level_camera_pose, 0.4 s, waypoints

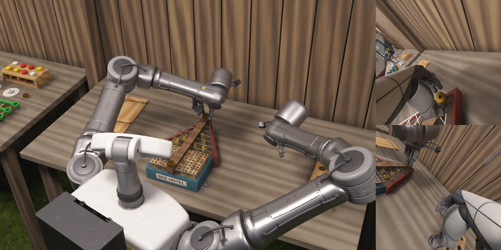R 264 1015 1228, 0 100 0, 11 0 99, 60, tips 12 13 134, 26 89 136, 7 89 135, -11 43 71. L 22 1080 1519, 0 100 -1, 63 -1 -78, 39, tips 14 -23 135, 26 -78 135, 7 -79 136, -11 -43 72. Base. Camera 1188, -3 60 80, 100 4 0
R566754557500600500511500599060t500500500i500500500m500500500r500500500 L506770630500600499563499422039t500500500i500500500m500500500r500500500 B500500500

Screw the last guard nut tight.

L506770629500600499568499426036t501497500i500502500m500502500
